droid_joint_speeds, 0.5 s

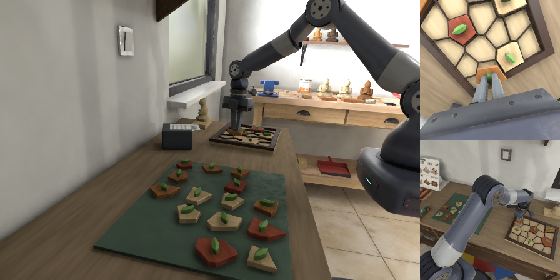R joints 24 58 61 0 61 85, 582 -236 76, 0 0 -100, -94 34 0, 12. Torso joints 535. Base. Camera 424 788 344, 24 -92 -30, -96 -26 5

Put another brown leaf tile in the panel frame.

[0.01, 0.02, -0.01, 0.00, -0.01, 0.02, 1.00, 0.000, 0.000, 0.000, 0.000]
